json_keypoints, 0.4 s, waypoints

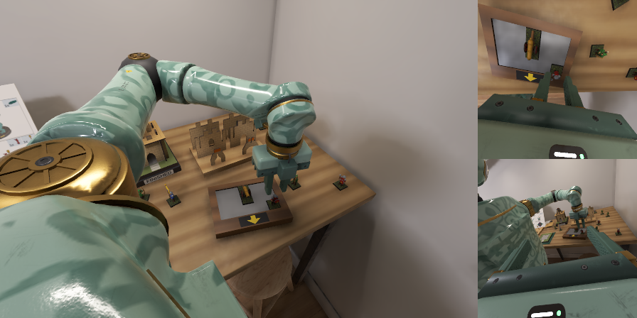R 352 -135 1144, -18 98 -7, 98 17 -12, 110. L 393 281 933, 1 0 -100, 92 -39 1, 26. Base. Head 55 43. Camera 134 68 1329, 42 59 -68, 81 -58 0
{"right": {"points": [374.0, -252.6, 1152.5, 288.7, -146.1, 1151.7, 415.9, -123.7, 1136.7]}, "left": {"points": [391.8, 281.2, 1053.0, 414.7, 272.2, 933.3, 371.8, 290.1, 932.8]}, "base": [0.0, 0.0, 0.000], "head": [0.951, 0.753]}

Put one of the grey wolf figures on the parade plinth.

{"right": {"points": [373.9, -252.8, 1152.4, 288.7, -146.2, 1151.5, 415.9, -123.9, 1136.7]}, "left": {"points": [403.3, 313.4, 1125.8, 426.3, 304.9, 1006.1, 385.6, 327.3, 1005.7]}}
